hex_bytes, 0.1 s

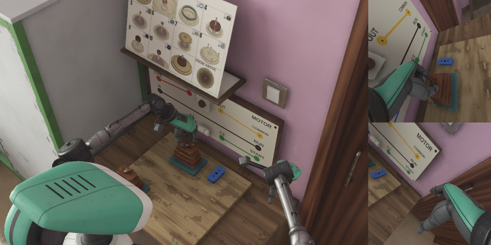R 250 1112 790, 0 100 0, 48 0 88, 96, tips 15 -12 123, 21 106 124, 4 106 125, -13 107 122, -28 104 102. L -31 1248 1096, 1 100 0, -100 1 6, 9, tips 23 -31 124, 15 -68 126, 6 -43 70, -9 -41 62, -22 -40 56. Base. Camera 1385, -2 72 69, 100 3 0

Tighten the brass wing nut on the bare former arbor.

8008008008008008000008008008008008008008008008008008008008008008007F68078077F88107BBDCE80381A8077FF7E4803800800800800800800800800800800800800
